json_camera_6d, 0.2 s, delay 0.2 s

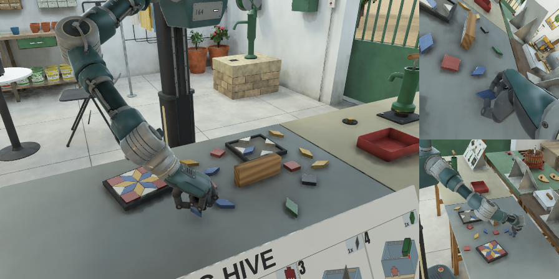R -33 172 738, 3 89 45, 100 -4 3, 12, tips 17 27 107, 17 65 108, 6 44 66, -10 40 59, -21 41 53. Base. Camera 1312, -3 -89 -45
{"arm": {"position": [-0.033, 0.172, 0.738], "rotation": [-0.043, -0.447, 0.894, 0.999, -0.043, 0.026], "gripper": 0.012, "thumb": [0.017, 0.027, 0.107], "index": [0.017, 0.065, 0.108], "middle": [0.006, 0.044, 0.066], "ring": [-0.010, 0.040, 0.059], "little": [-0.021, 0.041, 0.053]}, "base": [0.000, 0.000, 0.000]}

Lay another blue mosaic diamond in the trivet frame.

{"arm": {"position": [0.012, 0.084, 0.765], "rotation": [-0.142, -0.438, 0.887, 0.989, -0.087, 0.116], "gripper": 0.000, "thumb": [0.017, 0.031, 0.105], "index": [0.019, 0.060, 0.106], "middle": [0.006, 0.045, 0.063], "ring": [-0.011, 0.042, 0.057], "little": [-0.021, 0.042, 0.051]}, "base": [0.000, 0.000, 0.000]}
